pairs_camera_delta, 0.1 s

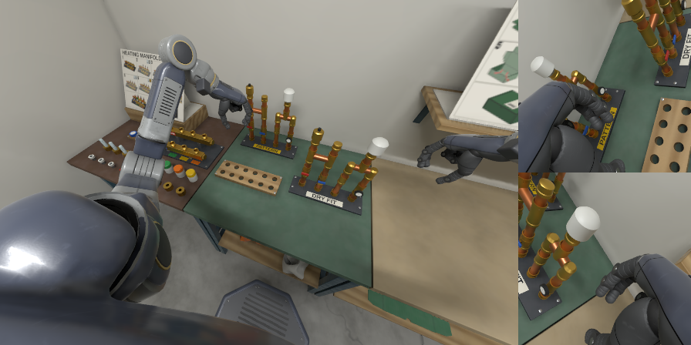R 445 -4 441, 0 63 78, -14 -77 62, 39, tips 15 21 124, 24 74 125, 7 74 126, -10 40 66, -22 40 60. L -75 -163 572, 0 64 77, -92 31 -25, 43, tips 15 -18 124, 24 -76 125, 6 -76 125, -10 -40 66, -22 -39 59. Base. Head 22 51. Camera 1444, 0 -63 -78

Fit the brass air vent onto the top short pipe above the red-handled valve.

done
